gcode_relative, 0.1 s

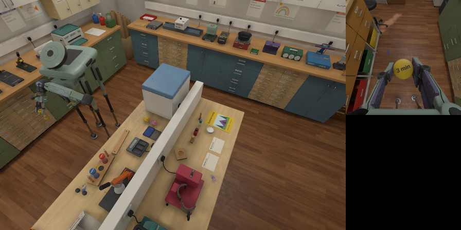R 518 -50 236, 56 -15 -81, -26 -96 0, 42. Base. Camera 1302 1248 1384, -63 -10 -77, -17 99 1

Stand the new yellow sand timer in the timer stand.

G91 G1 X0.0 Y0.0 Z0.0 A0.0 B0.0 C0.0 S32.5
M100 (base) 30.9 -7.4 2.0
